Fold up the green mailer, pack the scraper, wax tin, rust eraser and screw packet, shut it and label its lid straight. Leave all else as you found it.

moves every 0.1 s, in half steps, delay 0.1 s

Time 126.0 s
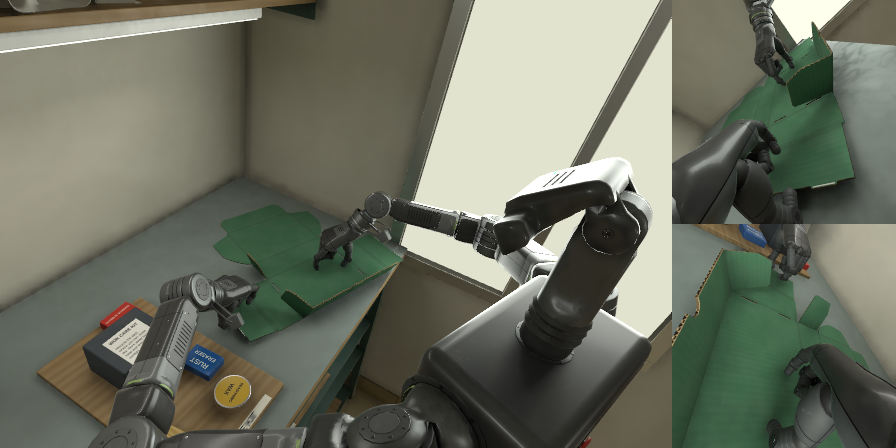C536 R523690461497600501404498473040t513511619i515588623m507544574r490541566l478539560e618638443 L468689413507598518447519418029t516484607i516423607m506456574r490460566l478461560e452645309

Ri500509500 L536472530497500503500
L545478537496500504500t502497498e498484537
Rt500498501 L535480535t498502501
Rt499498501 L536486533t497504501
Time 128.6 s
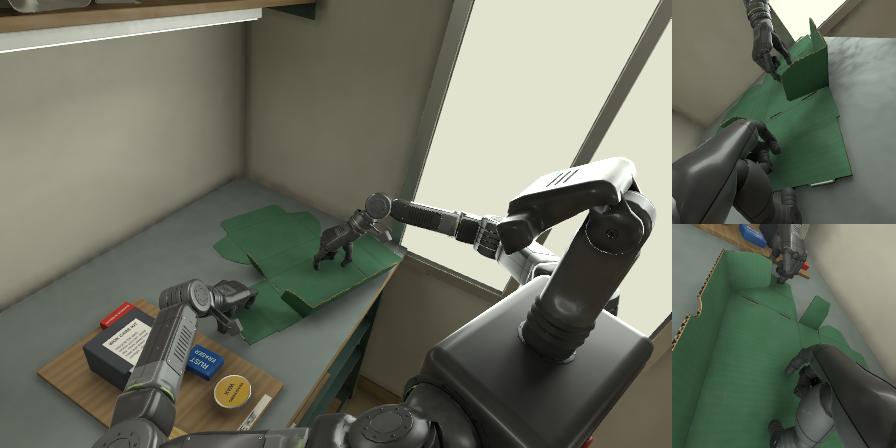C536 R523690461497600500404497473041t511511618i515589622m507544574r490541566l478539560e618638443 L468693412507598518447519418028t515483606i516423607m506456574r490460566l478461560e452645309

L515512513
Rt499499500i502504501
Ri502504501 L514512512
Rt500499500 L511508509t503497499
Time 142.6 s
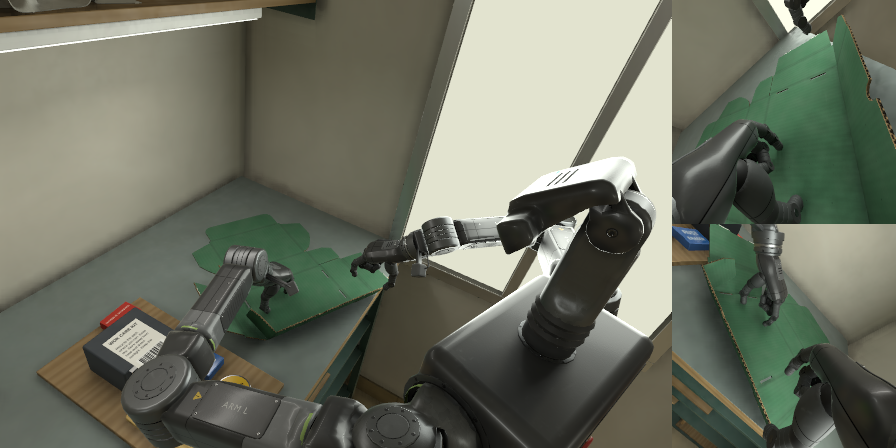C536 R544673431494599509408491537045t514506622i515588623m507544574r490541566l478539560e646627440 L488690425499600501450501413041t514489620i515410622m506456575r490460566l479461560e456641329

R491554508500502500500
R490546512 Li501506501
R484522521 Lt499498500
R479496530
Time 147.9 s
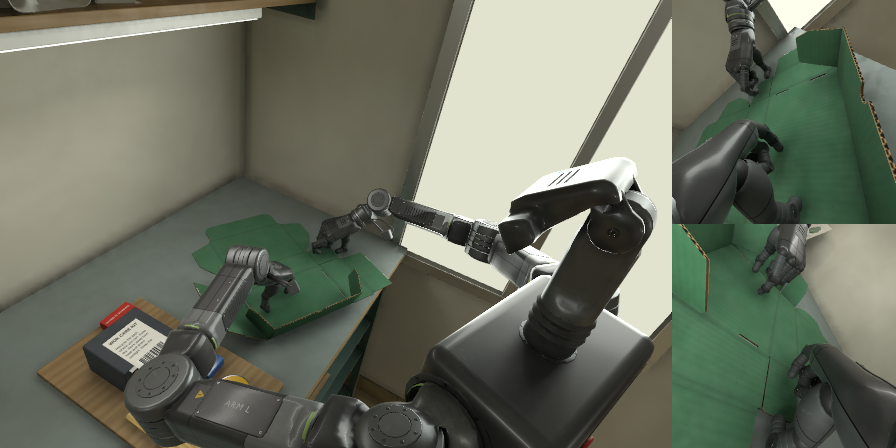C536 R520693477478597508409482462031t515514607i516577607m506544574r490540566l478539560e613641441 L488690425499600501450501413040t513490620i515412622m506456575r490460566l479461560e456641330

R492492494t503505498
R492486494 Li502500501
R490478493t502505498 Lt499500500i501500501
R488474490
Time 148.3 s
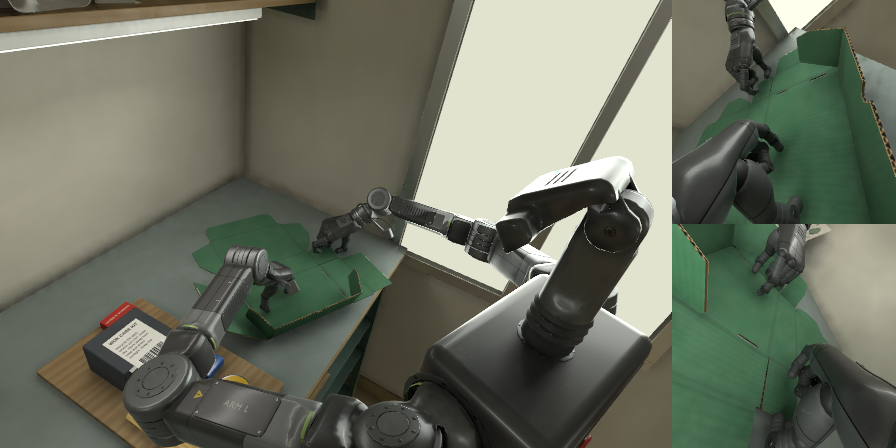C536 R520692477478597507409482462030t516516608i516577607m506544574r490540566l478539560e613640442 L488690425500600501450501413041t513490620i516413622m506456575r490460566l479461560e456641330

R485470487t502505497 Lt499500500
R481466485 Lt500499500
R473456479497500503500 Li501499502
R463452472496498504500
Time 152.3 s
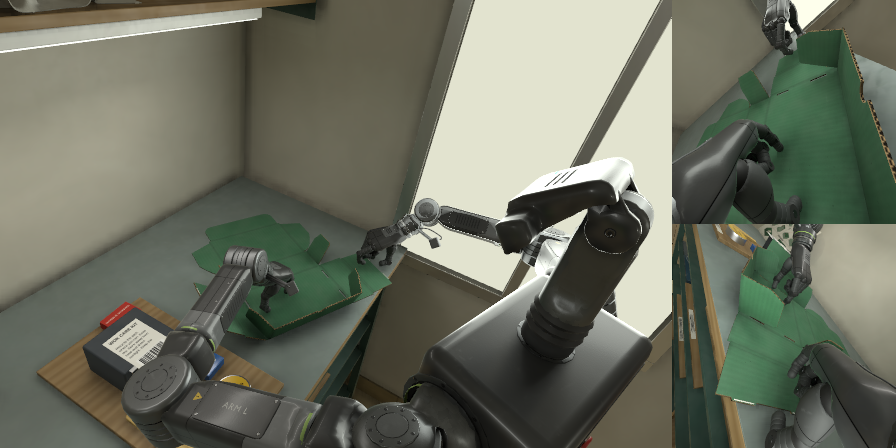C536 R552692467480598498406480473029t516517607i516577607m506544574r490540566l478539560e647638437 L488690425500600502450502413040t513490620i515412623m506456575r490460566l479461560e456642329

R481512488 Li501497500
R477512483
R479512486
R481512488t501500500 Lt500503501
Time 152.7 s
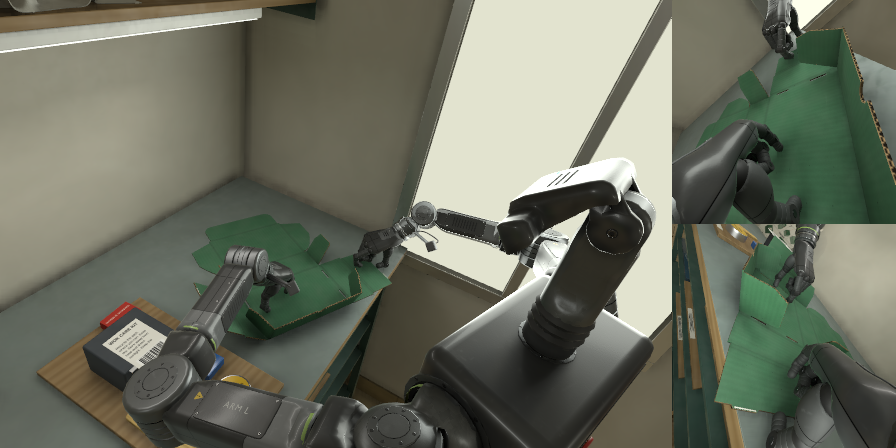C536 R550693465481598499405481473029t515516607i516577607m506544574r490540566l478539560e646639437 L488690425500600502450501413040t513490620i515412622m506456575r490460566l479461560e456641330

R481512488 Li501496501
Rt502502499
R483512488
R486508491t503504499
R489502491
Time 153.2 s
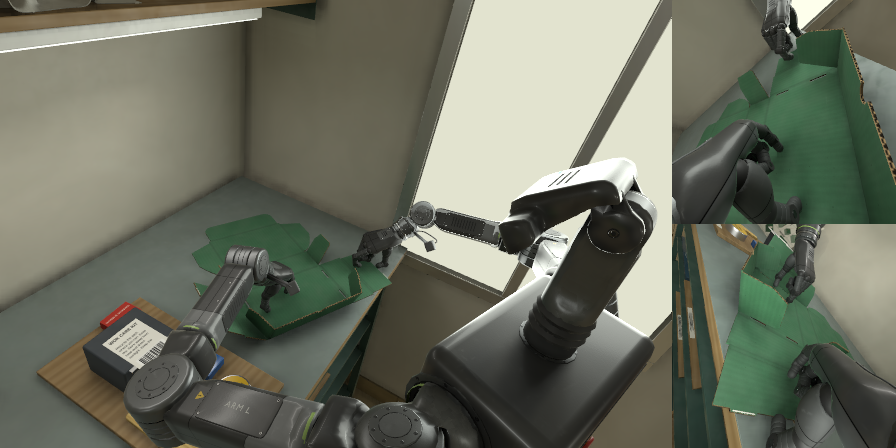C536 R549693465482598499405482473031t515514607i516577607m506544574r490540566l478539560e645639437 L489690425500600502450501413041t512490620i515413622m506456575r490460566l479461560e456641330

R492494494t503505498
R492488494t503505498 Lt500503500
R492482494e504488502 Li501495500
R488478492t503505497 Li501494500
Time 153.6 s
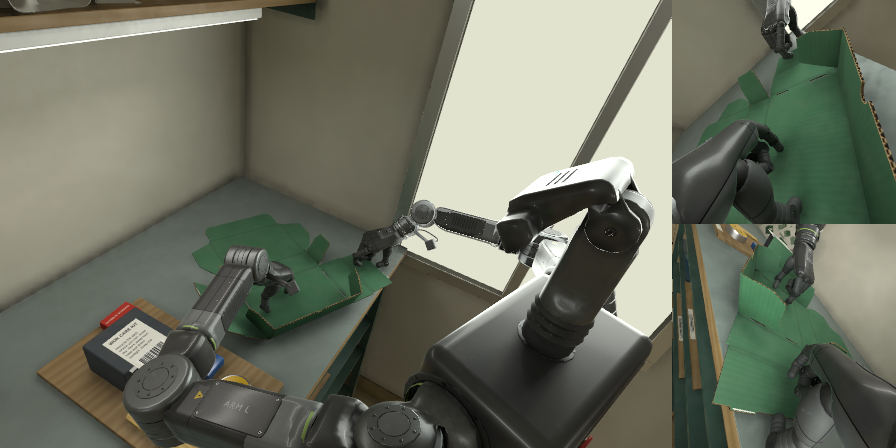C536 R549691465481598499406481473030t515515608i516577607m506544574r490540566l478539560e645639437 L488690425500600502450502413041t513491620i515413622m506456575r490460566l479461560e456641329

R485472489 Lt500502501
R482470487t503505497 Lt500501501
R477466483
R471466480
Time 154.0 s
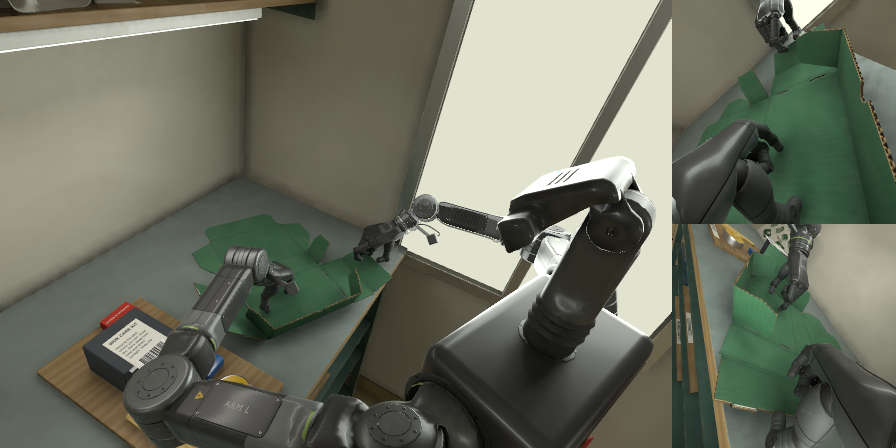C536 R549686465481598499406481473028t516518606i516577607m506544574r490540566l478539560e646636438 L488690425500600502450502413041t513490620i515412622m506456575r490460566l479461560e456641329

R466468475500500500500 Li501494501
R461474473500500497500
R460480471502500496500t502501499
R463486474502500496500t502499500 Lt500503501
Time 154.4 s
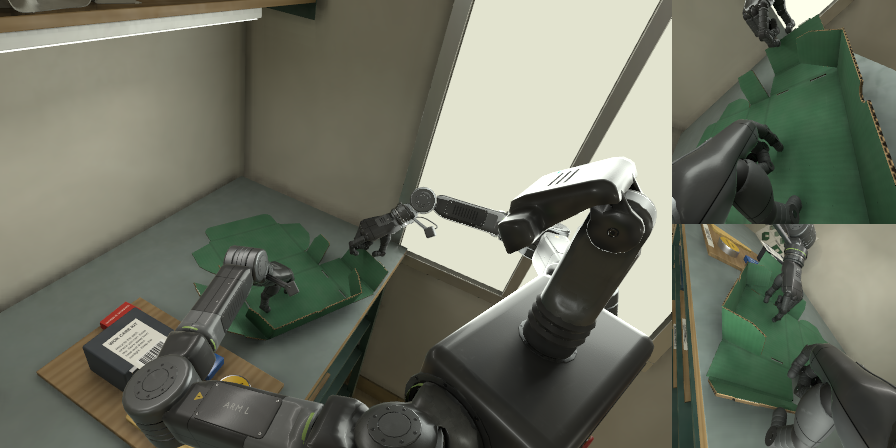C536 R544679462482598499405482473025t517521605i516577607m506544574r490540566l478539560e644634439 L488690425500600502450502413040t513489620i515412623m506456575r490460566l479461560e456641329

R490494493
R522504515t501497501 Li501495500
R543516531500502500500t499497501
R542526534
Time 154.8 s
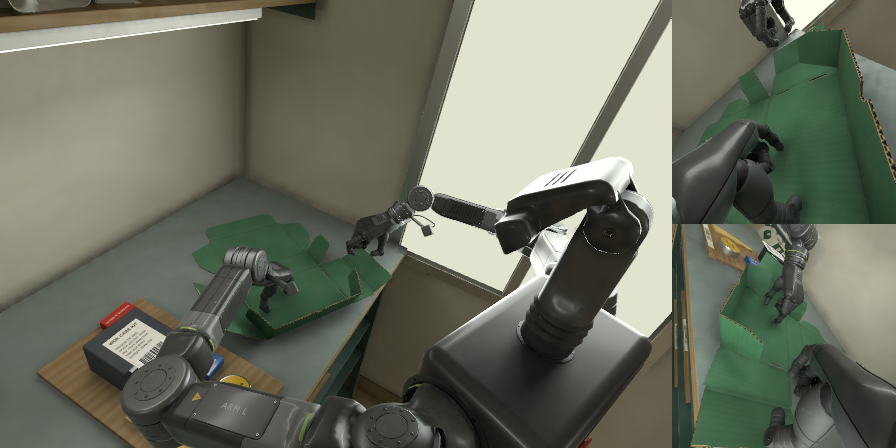C536 R544678461483599500405484473027t518519606i516577607m506544574r490540566l478539560e643633440 L488690425500600502450502413040t513489620i515411623m506456575r490460566l479461560e456641329

R536542527t498498500 Lt500504501
R523550519t499499500e510510493
R507548507
R493536498 Li500495500
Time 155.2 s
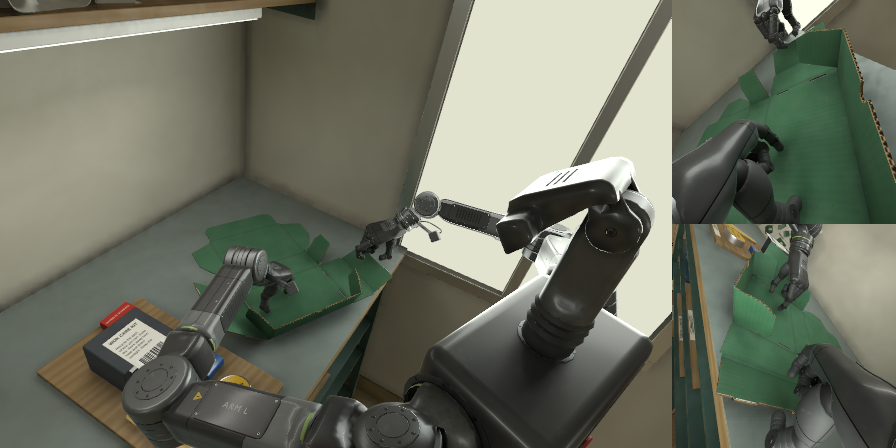C536 R551686466483599500405484473028t516517606i516577607m506544574r490540566l478539560e647635438 L488690425500600502450502413040t513489620i515412623m506456575r490460566l479461560e456641329

R489522494
hold
R496500501 Lt500504501
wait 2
R486504494
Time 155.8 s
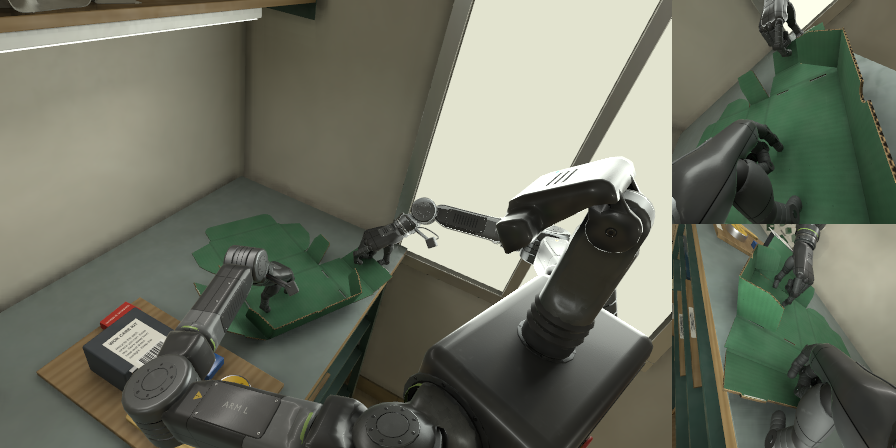C536 R550690465483599500405484473029t516517606i516577607m506544574r490540566l478539560e646636438 L488690425500600502450502414041t513490620i515412622m506456575r490460566l479461560e456641330

R475506485
R466496477
R464482476
R463482477 Li501494500
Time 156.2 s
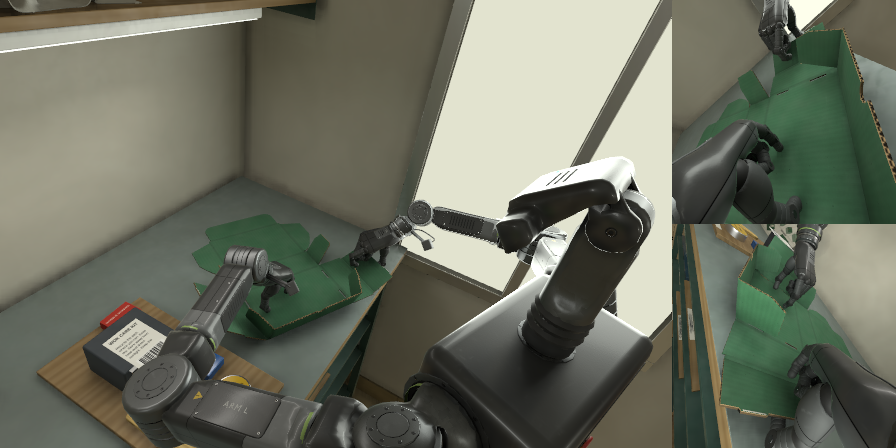C536 R546690463483599500405484473029t516517606i516577607m506544574r490540566l478539560e644637438 L488690425500600502450502414041t513490620i515412622m506456575r490460566l479461560e456641330

R466494477
R468514480499500501500
R472526482497500503500
R475534485
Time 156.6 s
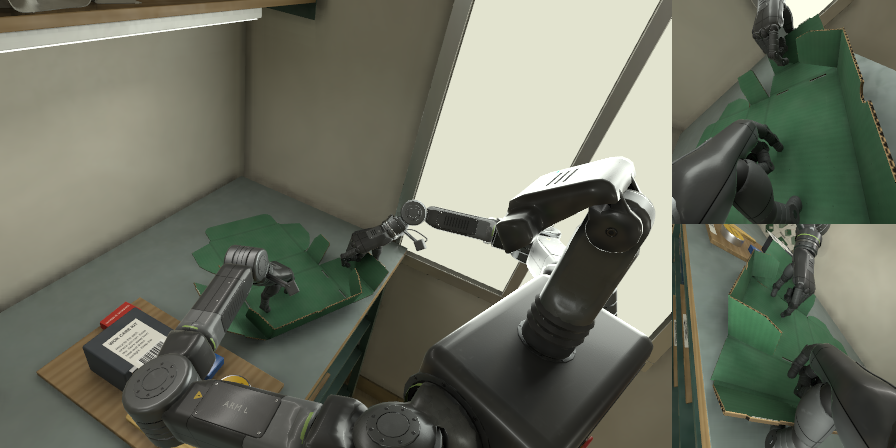C536 R540688459483599500405483473029t516517607i516577607m506544574r490540566l478539560e640637439 L488690425500600502450502414041t513490620i515412622m506456575r490460566l479461560e456641330

R478536485
R479534484e484510501 Lt500504500i501493500
R479534484e487508501
R481534485t501501500 Li501495500
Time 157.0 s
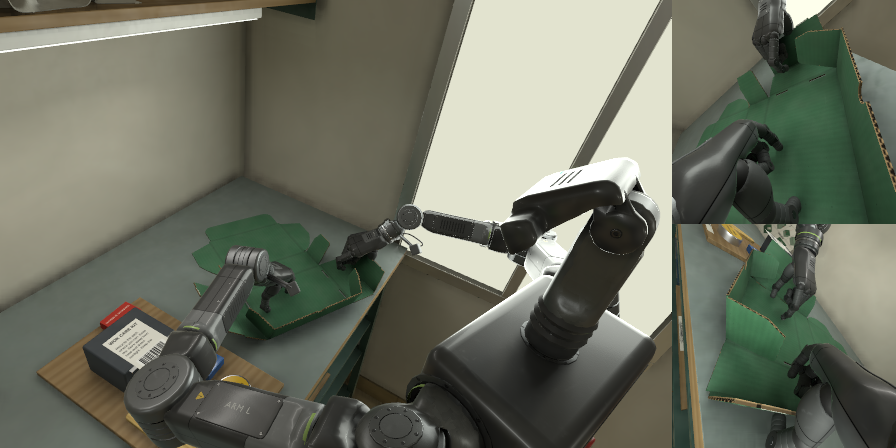C536 R537690457482598500405482474029t515516607i516577607m506544574r490540566l478539560e638639439 L489690425499600502450501414042t511490620i515411622m506456575r490460566l479461560e456641330

Lt501502500
R488530490 Lt501502501
R492520494t502503499 Lt501502501
R493510495t503504499l500499500 Lt500501501i501496501
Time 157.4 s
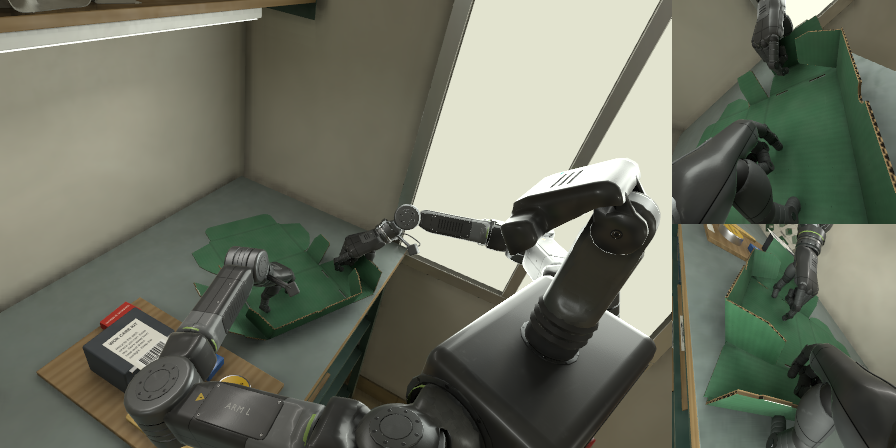C536 R536690457483599500405484473031t514515607i516577607m506544574r490540566l479540559e637638440 L489690425500600502450502414042t511490619i515410622m506456575r490460566l479461560e456642329

R493502495 Lt501501501i501497501
R490490493499502501500t503505498 Lt500501501
R485478489500502500500l500499500
R477462483l500498500 Li500497501
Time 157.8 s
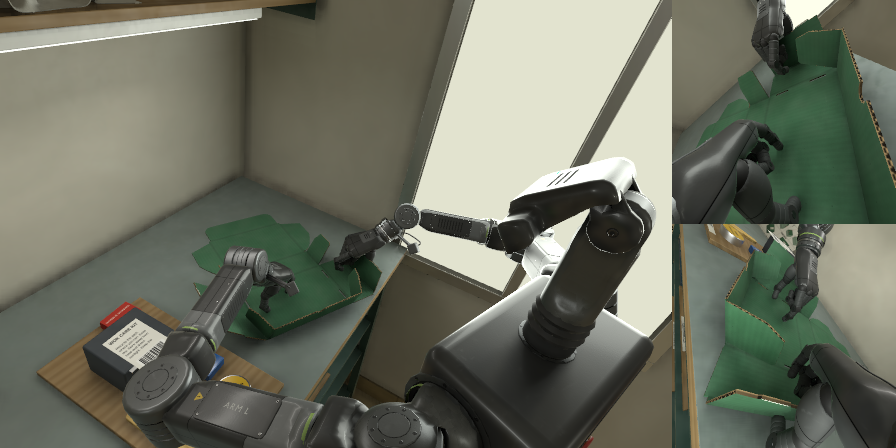C536 R536689457483599500405484473031t515515608i516577607m506544574r490540566l479540560e637638440 L488690425500600502450502414041t512490619i516410622m506456575r490460566l479461560e456642329

R464450476t503506497 Li500497501
R449446465
R439452458t503507496 Lt502500500
R431472452t503508496e454490509 Li501496500
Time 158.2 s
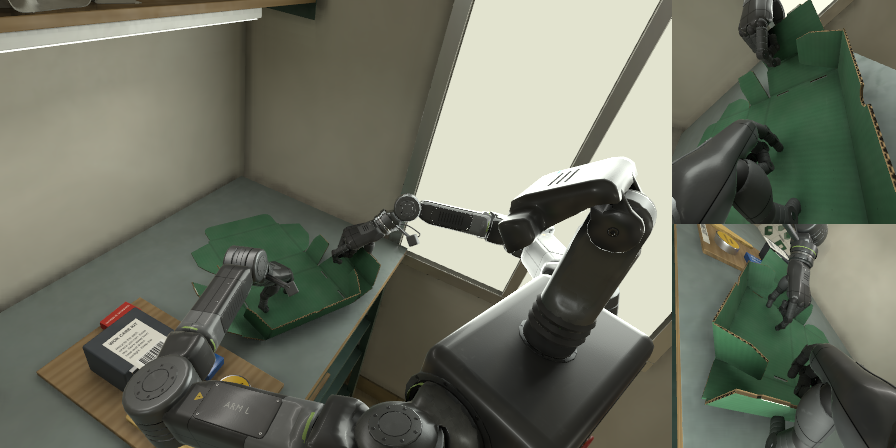C536 R532680454484599501405485473032t515514608i516577607m506544574r490540566l479539560e635634442 L488690425500600502450502413042t510491620i515412623m506456575r490460566l479461560e456641329

R428496449t503508496e450498508
R437520455 Lt502499500i501496500
R456536470 Lt502498500
R501530501497502503500 Lt502499501
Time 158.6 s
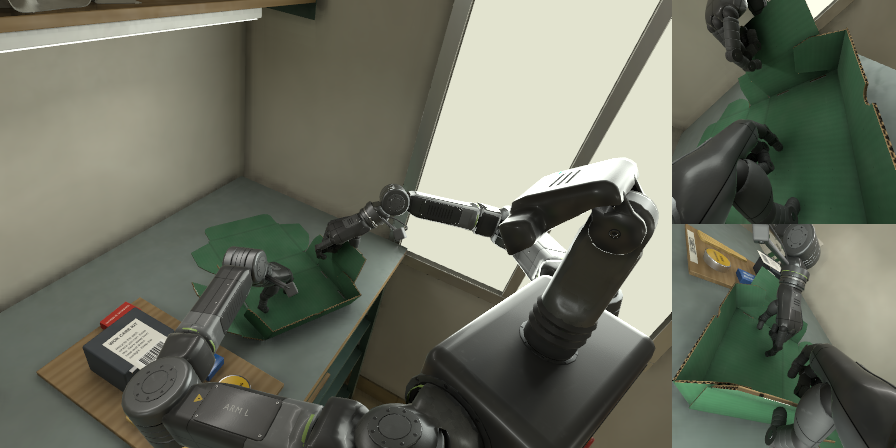C536 R520673446484599501405485472024t517522604i516577607m506544574r490540566l479539559e626632444 L488690425500600502450502413042t510490619i515411622m506456575r490460566l479461560e456642329

R545526532496502504500t501498500l500499502 Lt502498500
R569532548496502504500t501497501
R567528550496504504500t500496501r500498500l500501500 Lt502499500
R551502538t500496501m500499500r500498500 Li501499501
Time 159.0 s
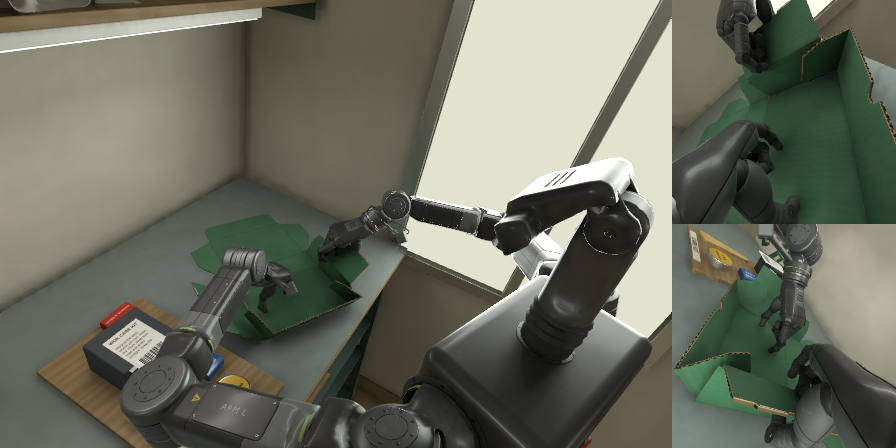C536 R525675449481598500406482471024t518522605i516577607m506544574r490542566l479538560e631634443 L488690425500600502450502414041t511489619i515410622m506456575r490460566l479461560e456641329

R532468525t499496501e527478500 Li501500501
R516424515m500499500r500497499e514460506
R512400513r500499499e511454506 Lt502499500
R508428506t499499500
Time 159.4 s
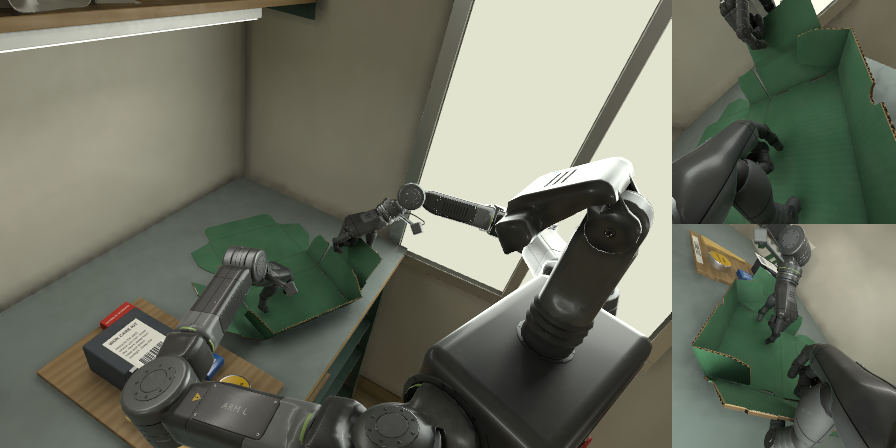C536 R533669454480598499406481473028t517517606i516577607m506544574r490540566l478539560e637630442 L488690425500600502450502414041t511490620i515411622m506456575r490460566l479461560e456641329

R504472504t499500500r500501500 Li501500500
hold
Lt502498500
hold
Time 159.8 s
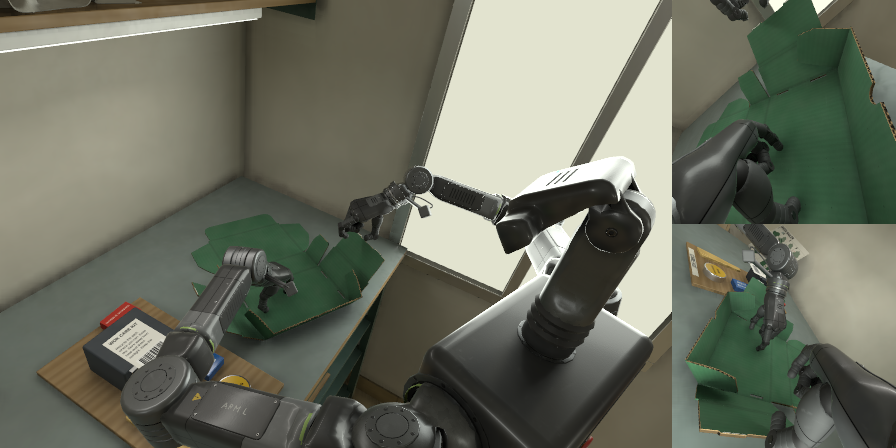C536 R534660455481598499406481473028t516517607i516577607m506543574r490540566l478539560e638627442 L488690425500600502450502414042t511490620i515411622m506456575r490460566l479461560e456641329

Li500500501
L502524496t502499499i500504496
L500502500496506498500t504496493i500510488
L497470506497510500500t505491487i501514486
L494422511501514499500t504492489i501511491
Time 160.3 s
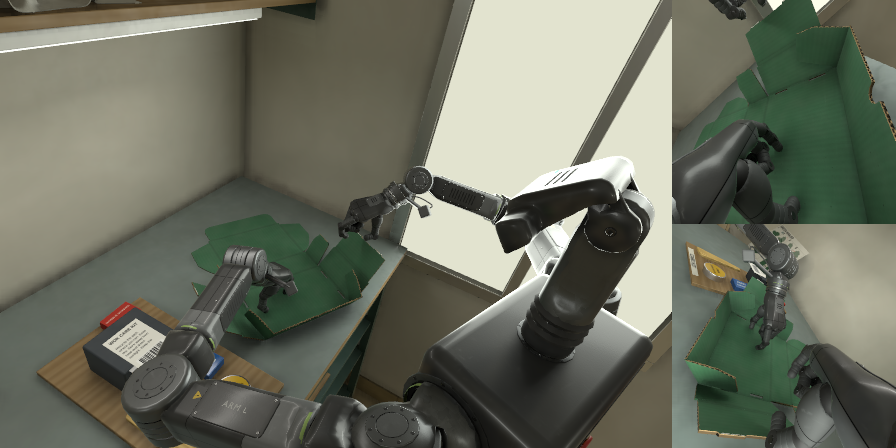C536 R534660455481598498405481474028t516517607i516577607m506543574r490540566l478539560e638627442 L488690425499600500449499414037t512489618i515416617m506456575r490460566l479461560e456641330

L490386512501516499500t502492494i501510497
L488372511500518500500t501495498i501505499
R500494494500498500500 L483378511500518500500i501505500e499438531
R493480490500494497500 L458392514503522503500
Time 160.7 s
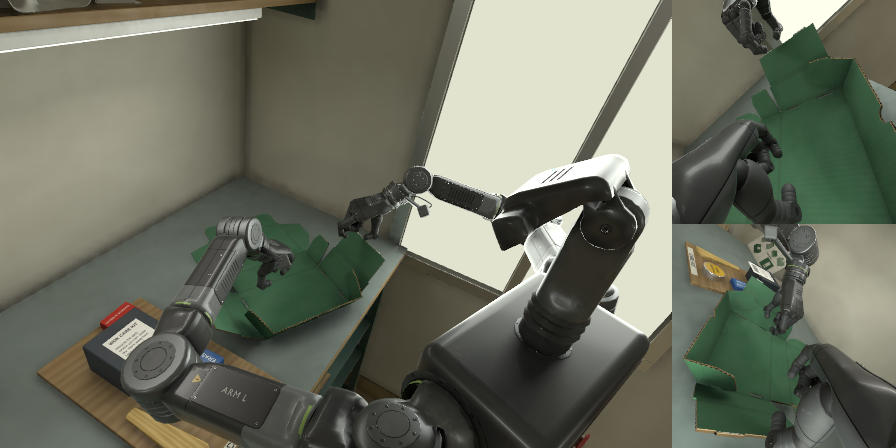C536 R534660455481598498405481474028t516517607i516577607m506543574r490540566l478539560e638627442 L486672428500600500440500420020t516478607i517430608m506456575r490460566l479461560e455633334

R485466478502490493500 L431414514505524506500i500502500
R469476458503482486500 L406454510511526509500t501497500
R457498439506474480500 L388486505514524512500t501498500
R446524427507470478500 L380510502514524512500t500493498i501508497m500500498r500500499l500500499
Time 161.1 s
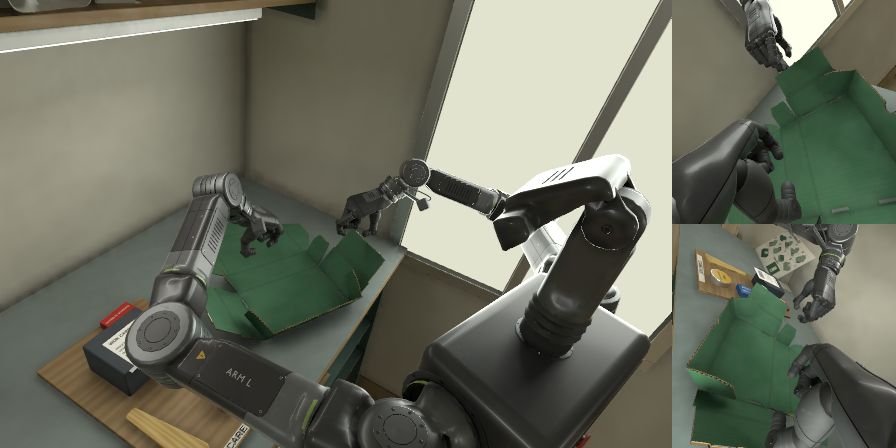C536 R531656452485599498407485467028t516517607i516577607m506543574r490540566l478539560e633624444 L474655431497600504428501431017t517476606i517432608m506456575r490460566l479461560e456624339

R442542425505472479500e409500505 L384520504514524512500t500499500i500501500m500500499r500499500l501500500
R446566438503482486500 L408540509511520512500i500499501m500500501
R450584451502490493500 L437560514509516510500m500500501r500500501
R455598460 L479576519505510509500
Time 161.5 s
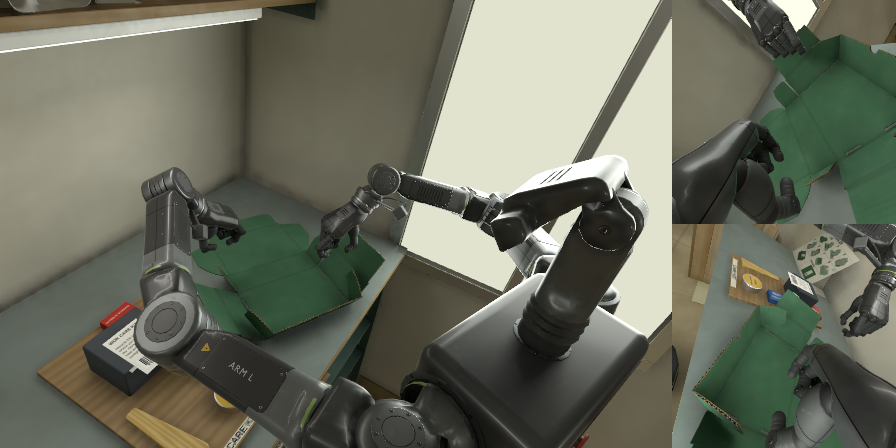C536 R520664439499600500413499451028t516517607i516577607m506543574r490540566l478539560e617625445 L451659434492599514418501443013t517473606i517434607m506457574r490460566l479461560e459623344

R456600464 L512584519i500499500
R460598469501500501500 L524578514
R463592472e462540483 L518564508
R478576482 L507536502
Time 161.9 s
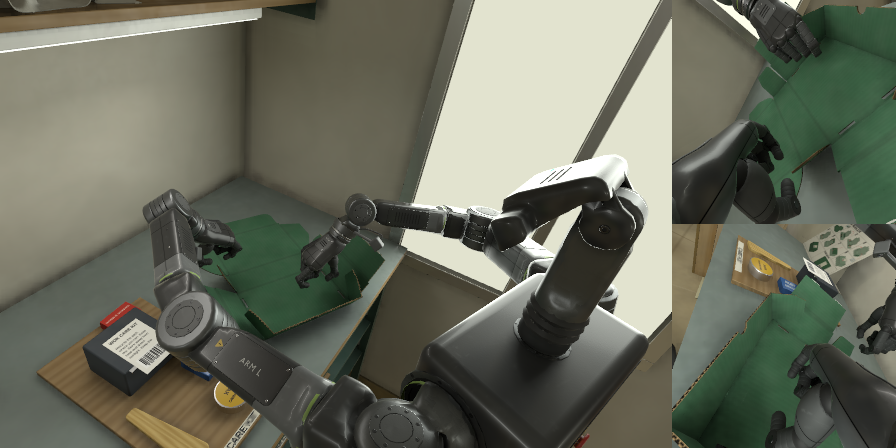C536 R511684432500600499414500449028t516517607i516577607m506543574r490540566l478539560e607635443 L450675438489598517415500447014t517474606i517433608m506456574r490460566l479461560e463629349

R492558491
R500532497
R504520499
hold
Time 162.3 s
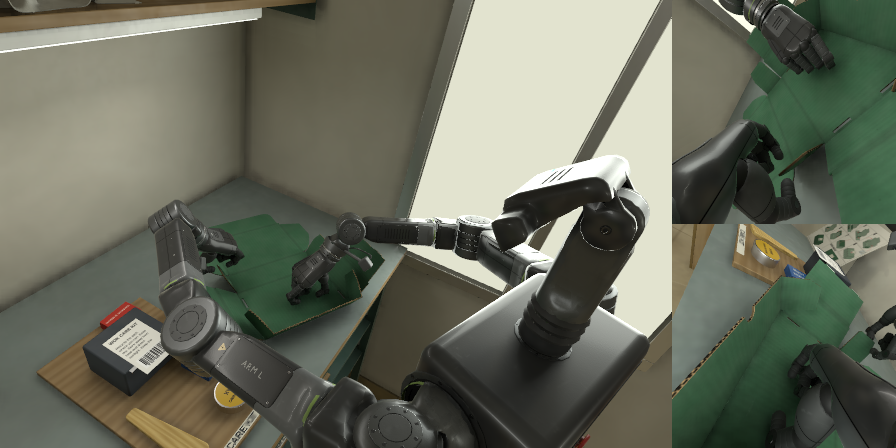C536 R507694430499600500414500449028t516518606i516577607m506543574r490540566l478539560e604639441 L451679438489598517416500446014t517474606i517432608m506456574r490460566l479461560e464631349

Ri500499501
hold
Rt500499501 L503498503t500495500i500505500
L507498505
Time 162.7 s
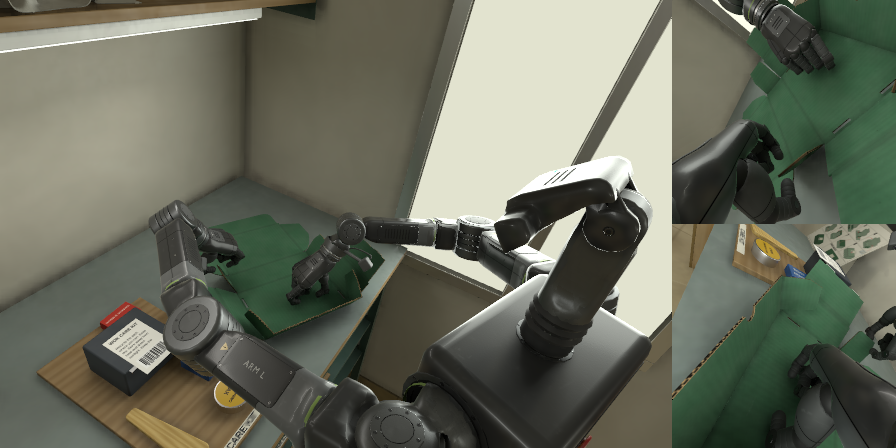C536 R507694430499600500414500449028t516517606i516577607m506543574r490540566l478539560e604639441 L451680438489598517416500446014t517474606i517433608m506456574r490460566l479461560e465631350

Rt500498501 L510498507i500505500
Ri500500502 L511500506i500505500
L512500508t500499500i501505500
L512500508t500498500i501505500
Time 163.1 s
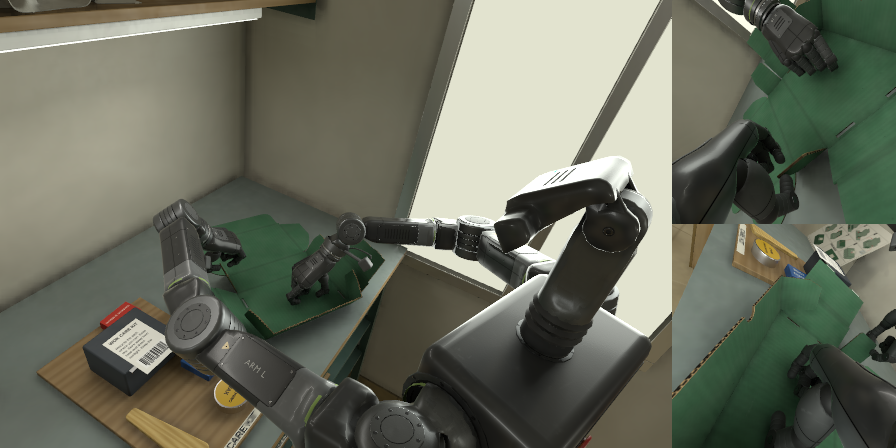C536 R507693430499600501414500449028t516517607i516576607m506543574r490540566l478539560e603639441 L453680439489598517416500446006t517469606i518439608m506457574r490460566l479461560e465631350

L514498509t500497500i501505500
Ri499501501 L512498508t500496500i500505500e500494503
L510498507t500496500i500505500
Lt500496500i500505500
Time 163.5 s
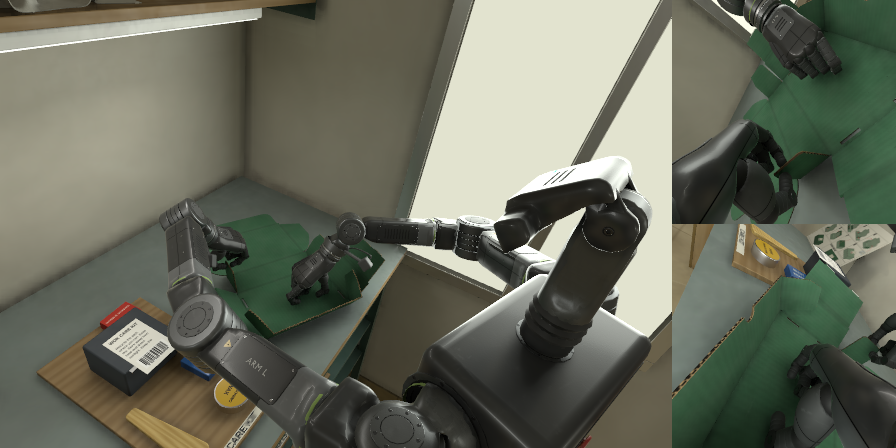C536 R507693430499600500414500449028t516517607i516576607m506543574r490540566l478539560e603639441 L456680441489598517416500446000t517466607i519445608m506457574r490460566l479461560e466631351

L503496500
Ri499502501 L505494493504500502500t500501499i500501499
L508490485506500503500t501492494i502509493m500500499r500500498l500500499
Rt499499500 L515484475508500506500t503483488i504516487m500500497r500500497l500500497
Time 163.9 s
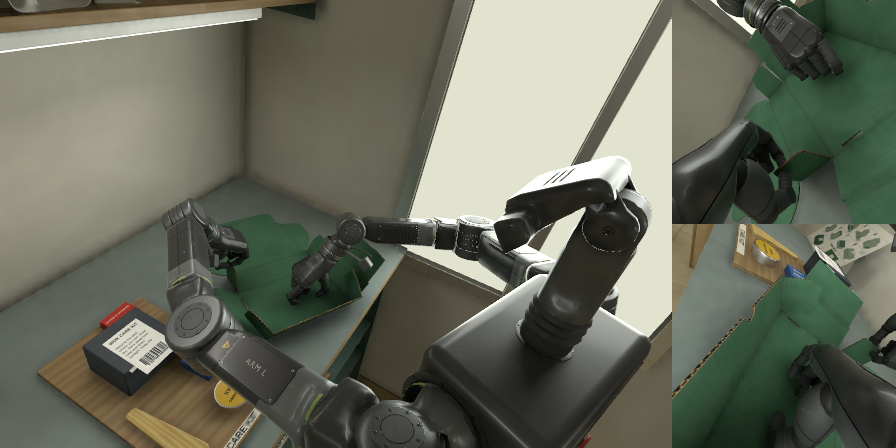C536 R507693430499600500414500449028t516517607i516576607m506543574r490540566l478539560e603639441 L457679440488597519416500446000t517464607i519448608m506457574r490460566l479461560e465631350

L523482466512500508500t504477484i505521483r500500497
L529486457514500509500m500500497r500500497l501500497
Rt499499500 L530490450514500509500t503477484i505522482m500500497r500500497l501500497
Ri499502502 L533498450514500509500t504476483i506522480m500500497r500500497
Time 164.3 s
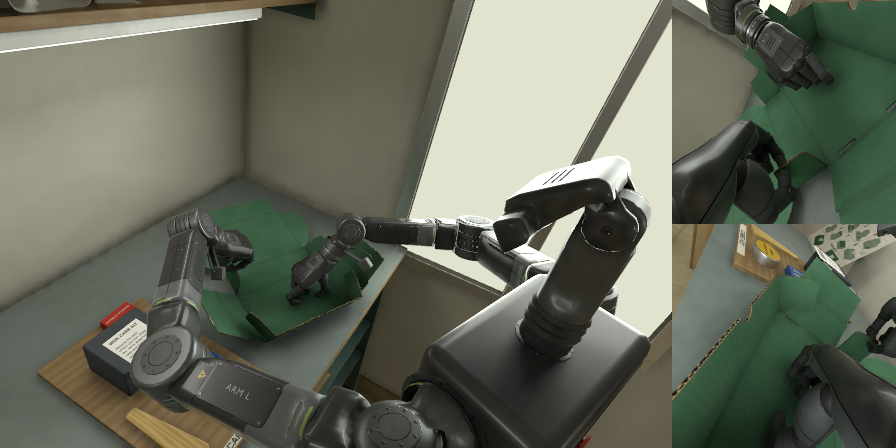C536 R507693430499600500414500449028t517517606i516576607m506543574r490540566l478539560e603639441 L460676434482595527416500446000t517463606i519449609m506457570r490460562l479461556e457635337

L536506451514500509500m500500497r500500497l500500498
L536518453514500509500m500500497r500500497l500500498e482514430
L533528456512502508500
L527538461510502507500m500500497r499499498l500499498
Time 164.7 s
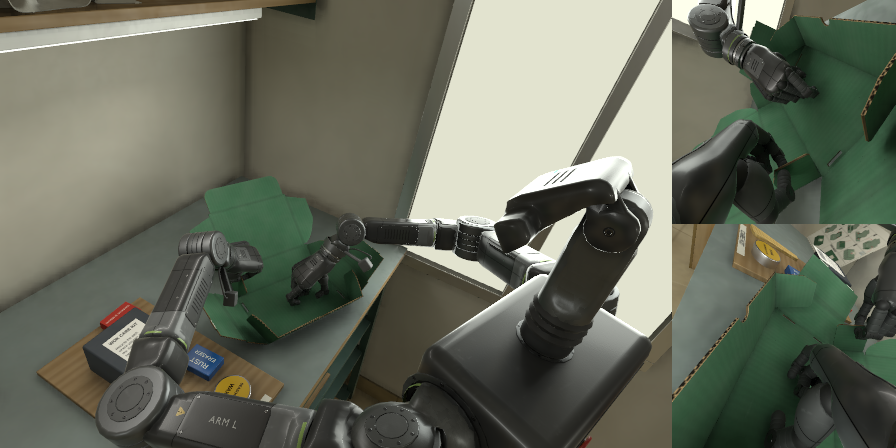C536 R507693429499600500414499449028t517517606i516577607m506543574r490540566l478539560e603639441 L466676426476590537416500445000t517462606i519449609m507456567r491460559l479461553e452638322

Rt498498501i499503502 L523544466508502506500
L517546474507500507500
L511548482505500506500m500499498r500499499l500499499
L503548492
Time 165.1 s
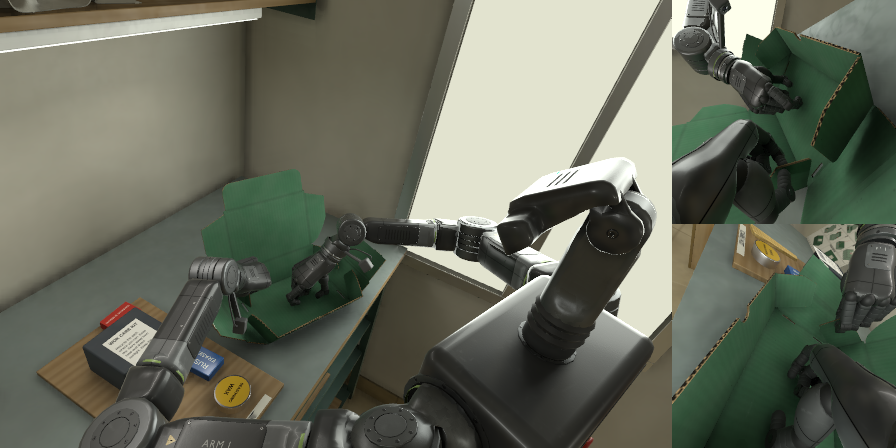C536 R507693429499600500414499449028t516518607i516577607m506543574r490540566l478539560e603639441 L471680419472585544416500446000t517463606i519449609m507456564r490460557l479460552e450640313

L496550498
L491548505r500498499l500499499
R508508506500502497500 L490542507
R518482511499508496500t499496500
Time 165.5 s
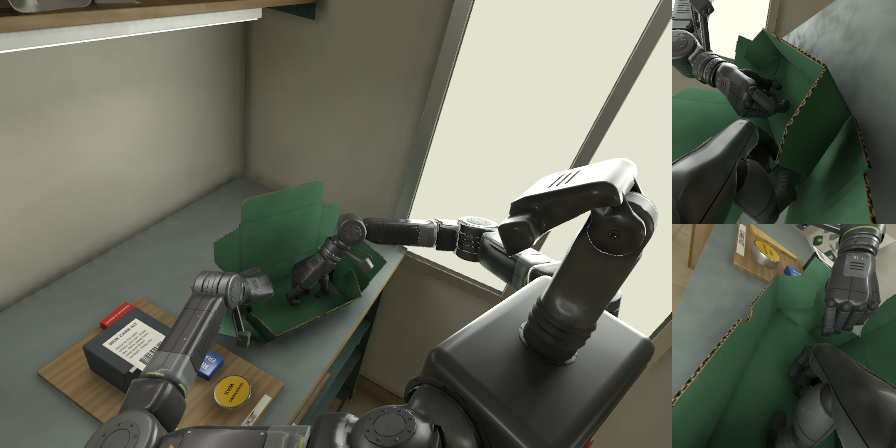C536 R507693429499600500414499449028t515518607i516578608m506543574r490540566l478539560e603639441 L472685418472584545416501446000t519463605i519449608m507455563r490458556l478458551e451643310

R528448518500514497500i500500501
R532410523500518500500t501500500 L493524504
R536392524500522500500t501502500i500498499e549442520
R539388524497524500500i500498499e552438518
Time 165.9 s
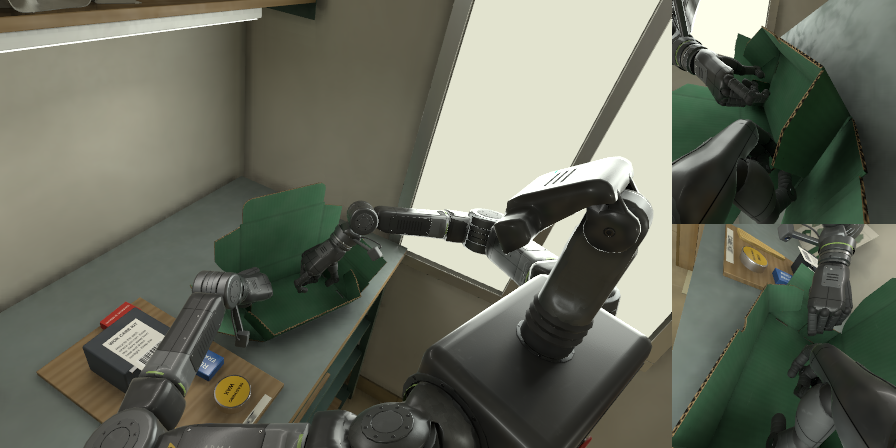C536 R513682433500600501409500458031t515515607i516579609m506543574r490540566l478539560e609635443 L471685419472584546416501446000t518463605i519449608m507455563r490457556l478458550e451643310

R540400526497528500500
R540418529497534500500
R539444527496538498500
R537462526494540500500
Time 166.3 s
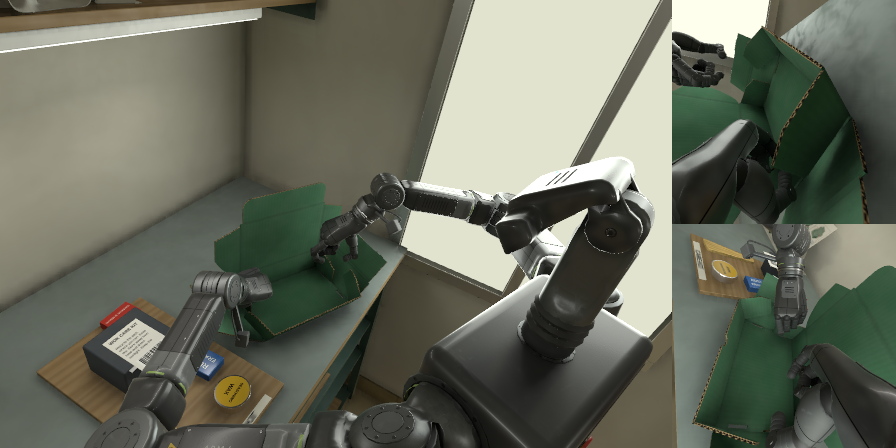C536 R521663437499600499402499478028t516517607i516577608m506543574r490540566l478539560e620624446 L471685419472584546416501446000t518463605i519449608m507455563r490457556l478458550e451643310

R536474524493540501500
R533482524493540501500
R532488523493540501500
R532492523494540500500
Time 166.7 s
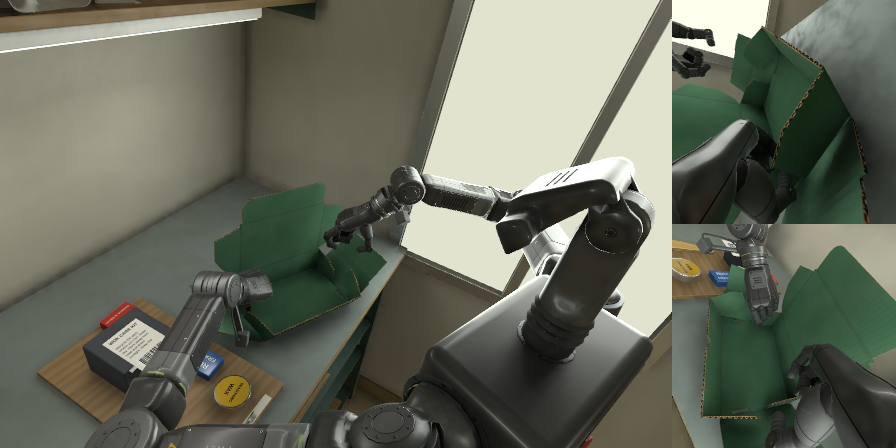C536 R529658441497600495400498506028t516517607i516577608m506543574r490540566l478539560e630621445 L471685419472584546416501446000t518463605i519449608m507455563r490457556l478458550e451643310

R532496523494538500500
R530496521493538501500
R530498521493540501500
R530498521494540500500e534490493
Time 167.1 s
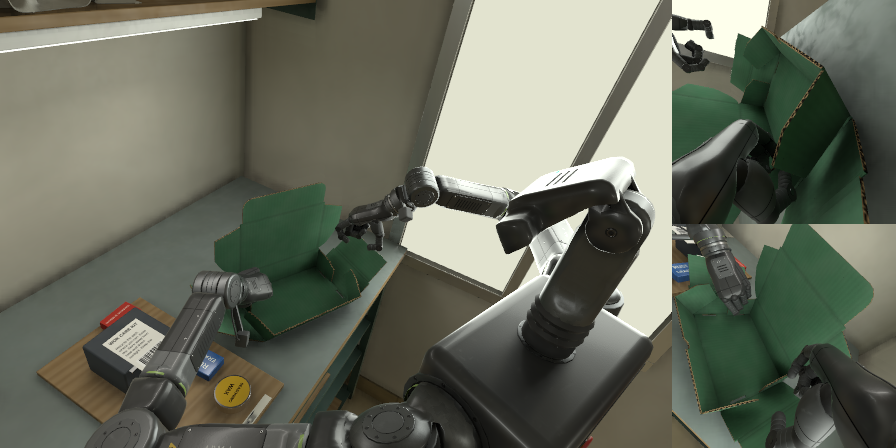C536 R535657445495600492406497533028t516517607i516577608m506543574r490540566l478539560e638620443 L471685419472584546416501446000t518463605i519449608m507455563r490457556l478458550e451643310

R532500523494540500500
R530498521493538501500
R530500521492540500500
R530498521494540500500
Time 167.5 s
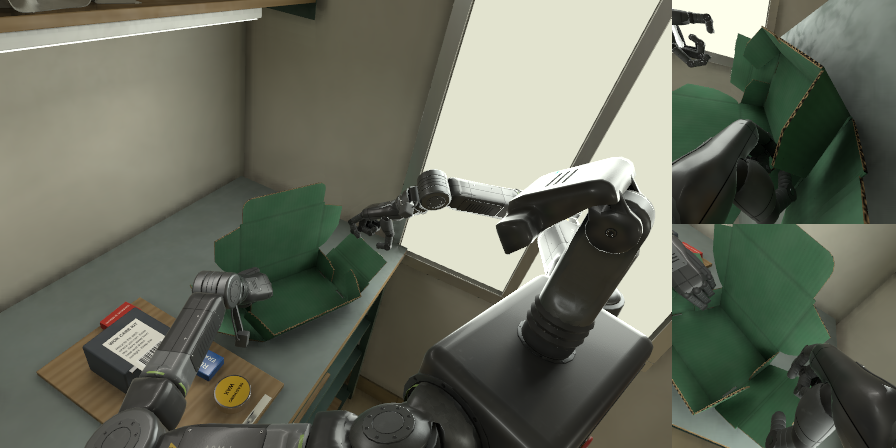C536 R542656448491599489418499557028t516517607i516577608m506543574r490540566l478539560e644618442 L471685419471584546416501446000t518463605i519449608m507455563r490457556l478458550e451643310

R532500520494540500500
R532498520493538501500
R530500521493538501500
R530498521494540500500
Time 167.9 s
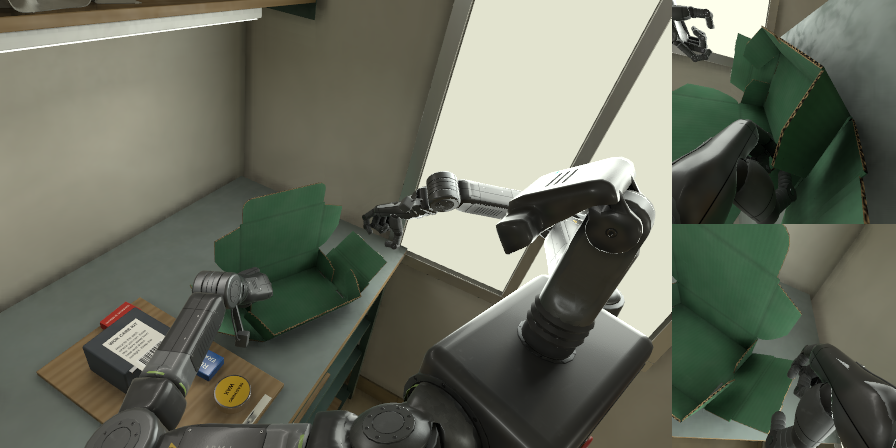C536 R550656452486598488439501579028t516517607i516577608m506543574r490540566l478539560e650618439 L471685419471584546416501446000t518463605i519449608m507455563r490457556l478458550e451643310

R523500517494532500500
hold
R501500504499504499500
R497500503
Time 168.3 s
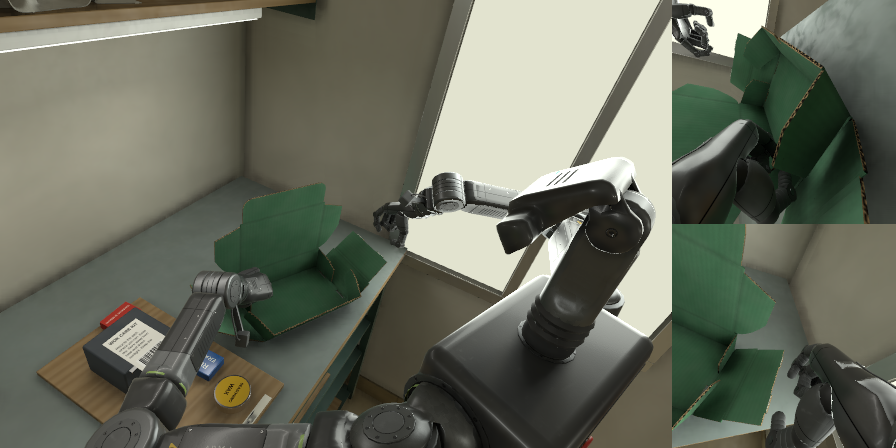C536 R553656454484598488451503587028t516517607i516577608m506543574r490540566l478539560e651618439 L471685419471584546416501446000t518463605i519449608m507455563r490457556l478458550e451643310

hold
hold
hold
R498514504t499495505i499505505
R501530507t499491511i499510513
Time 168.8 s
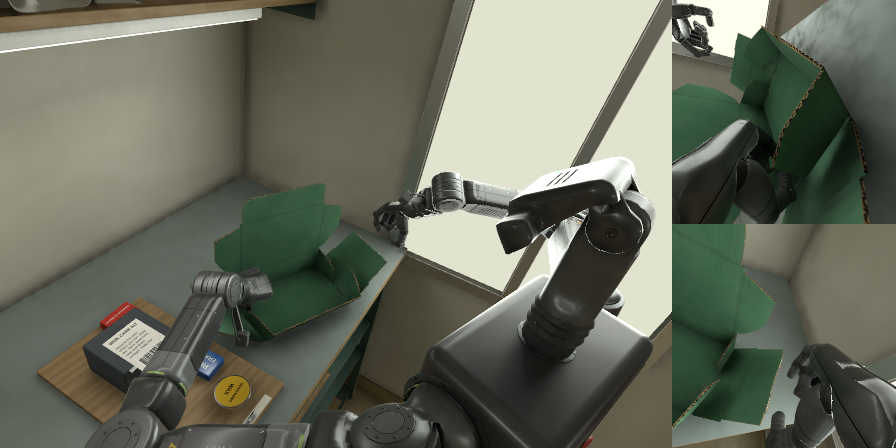C536 R553656454485598488451503587029t516517607i516577608m506543574r490540566l478539560e651618439 L471685419471584546416501446000t518463605i519449608m507455563r490457556l478458550e451643310

R505548512500498500500t501489515i500508514
R505554514t500492511e513510493
R505560514500496500500i500502504
R501556510
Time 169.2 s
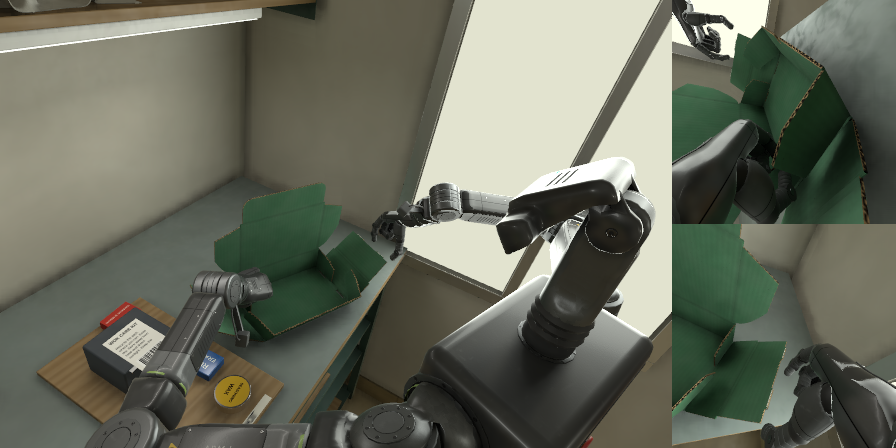C536 R554665456485598487450503587046t515504623i515587623m506543574r490540566l478539560e653620438 L471685419471584546416501446000t518463605i519449608m507455563r490457556l478458550e451643310

R486538488501494504500
R467514465502490511500
R455500449504488516500
R454500444505488517500
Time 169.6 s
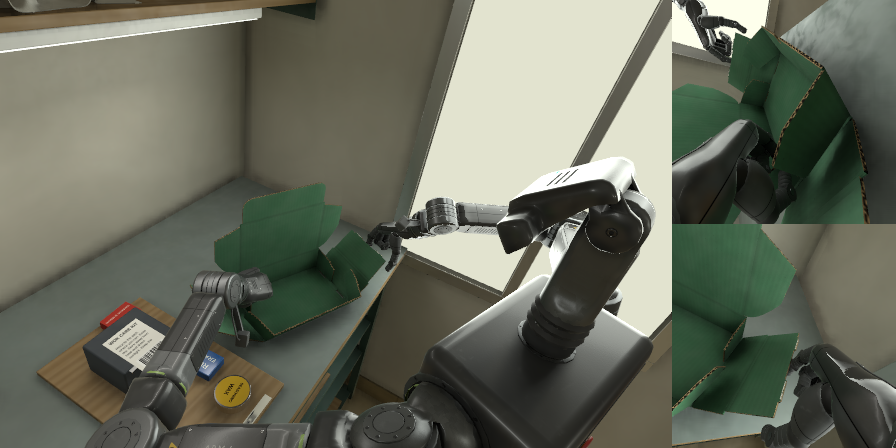C536 R551671452481597488446500584047t515504624i515589624m506543574r490540566l478539560e653623437 L471685419471584546416501446000t518463605i519449608m507455563r490457556l478458550e451643310

R463500448511492520500
R474504451516494526500
R481506453519496529500
R484506453519496529500
